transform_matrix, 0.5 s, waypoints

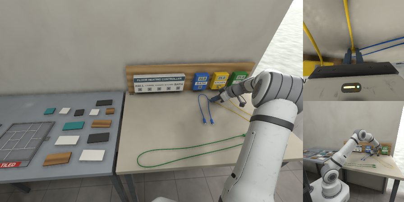R 741 -54 17, 31 53 -79, -86 51 0, 13. Base. Head 14 40. Camera 6 171 559, 74 19 -64, 24 -97 0
matrix: -0.400 -0.862 0.312 0.741 -0.677 0.507 0.533 -0.054 -0.618 0.002 -0.786 0.017; gripper: 0.013
base: 0.000 0.000 0.000
head: 0.246 0.699

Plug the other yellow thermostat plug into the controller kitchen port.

matrix: -0.514 -0.768 0.381 0.714 -0.614 0.640 0.462 -0.006 -0.599 0.004 -0.801 0.081; gripper: 0.000
